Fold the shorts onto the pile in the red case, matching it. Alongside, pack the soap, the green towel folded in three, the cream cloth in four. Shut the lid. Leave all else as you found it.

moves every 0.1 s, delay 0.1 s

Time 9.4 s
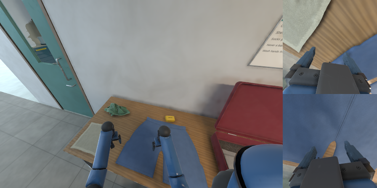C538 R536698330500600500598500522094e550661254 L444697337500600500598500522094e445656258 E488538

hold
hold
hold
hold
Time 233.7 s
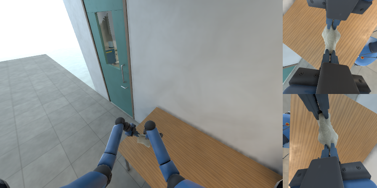C538 R516700354503598519514480597008e543656269 L492700357557582505479520404008e451654275 E500538

R500491517505488499500 L499491508505488499500
R500491517505488500500 L500491508505488499500
R500491516504489500500 L500492507505489500500
R499492516504489500500 L500492507505489500500
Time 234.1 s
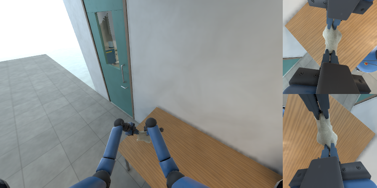C538 R516696362499597526497474597008e543655272 L492696361555581520495527404008e450656270 E500538

R499492516504489500500 L500492506504489500500
R499492515505490500500 L500492507504490500500
R499492514504490501500 L500493507504490501500
R499493513504490501500 L501493506504491501500
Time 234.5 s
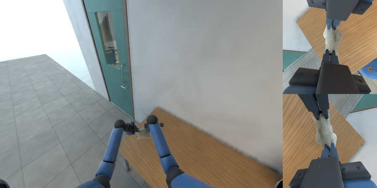C538 R516692368494595531483469593008e543653275 L492692364550580533510532406008e451657266 E500538

R499493513504491500500 L501493505503491500500
R499493512504492500500 L500494505503491500500
R499494512503492501500 L500494505503492501500
R500497507502495501500 L501496503502495501500
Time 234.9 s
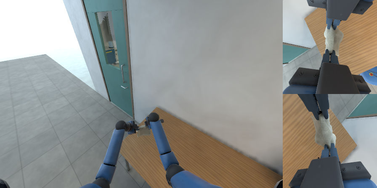C538 R515689374489593535472464589008e543652278 L492689366545579542521537409008e451658264 E500538

R500499502501498500500
hold
hold
L499501500
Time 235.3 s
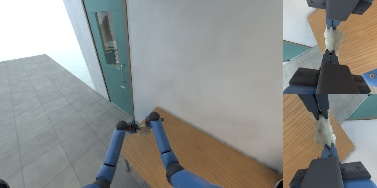C538 R515689374488593535470463588008e543652279 L492689366544579544522537410008e452658263 E500538

hold
B499499498
B499496493
B498491484
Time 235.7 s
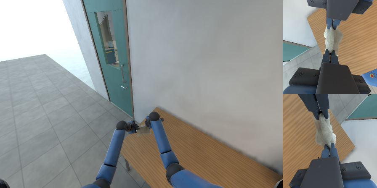C538 R515689374489593535470463588008e544652279 L492689366544578544522537410008e452658263 E500538

B496487474
B494482464
B492478455
B491474447
